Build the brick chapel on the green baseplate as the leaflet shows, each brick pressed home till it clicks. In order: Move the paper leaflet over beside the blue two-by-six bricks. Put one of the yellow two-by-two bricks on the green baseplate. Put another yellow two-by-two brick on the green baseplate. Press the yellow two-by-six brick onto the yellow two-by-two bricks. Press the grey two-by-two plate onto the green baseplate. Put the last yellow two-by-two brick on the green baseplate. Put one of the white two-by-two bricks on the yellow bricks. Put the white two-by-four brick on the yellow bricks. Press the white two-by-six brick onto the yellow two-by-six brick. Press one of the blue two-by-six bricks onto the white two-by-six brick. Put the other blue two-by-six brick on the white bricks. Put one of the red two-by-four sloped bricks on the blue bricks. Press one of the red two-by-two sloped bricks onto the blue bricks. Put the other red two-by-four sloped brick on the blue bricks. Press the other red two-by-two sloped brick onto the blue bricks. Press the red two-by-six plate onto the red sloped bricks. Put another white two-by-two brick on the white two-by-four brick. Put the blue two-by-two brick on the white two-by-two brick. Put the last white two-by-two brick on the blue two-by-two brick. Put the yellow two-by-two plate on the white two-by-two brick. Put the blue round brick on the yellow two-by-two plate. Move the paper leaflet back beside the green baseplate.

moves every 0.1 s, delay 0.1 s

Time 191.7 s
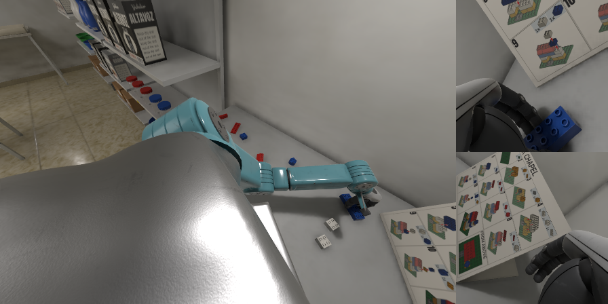C549 R612585182500600500587500549050t515514624i521580625m504579625e549540110 L617639311500600500400500492028t515475624i524432626m507432625e522600315 E578549

Lt503467487i498517494m499516493
L500496500t504466486i498519494m499517493
L500490500
L499480501
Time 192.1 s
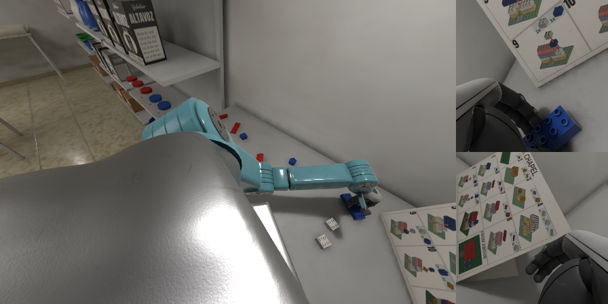C549 R612585182500600500587500549050t515514624i521580625m504579625e549540110 L617638311500600500400500492025t515473624i524433625m506433625e522600315 E578549

L496469502t503468487i497518494
L487464506t503470488i497517495m499515494
L473465513500499501500t503471489i497516495
L461473518500498501500t503473490i498515495m500514495
